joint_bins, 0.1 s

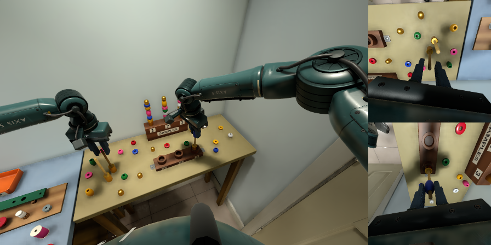R joints 104 -1 -120 71 -77 72 -66, 525 5 919, 14 -16 -98, 73 68 0, 22. L joints 84 73 -91 114 -94 84 -126, 397 340 914, 0 0 -100, -22 97 0, 26. Torso joints 391. Base. Camera 113 9 1328, 75 8 -65, 11 -99 0

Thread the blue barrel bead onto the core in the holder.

123 127 126 126 125 125 129 40 127 128 128 128 127 127 128 60 128 128 128 128
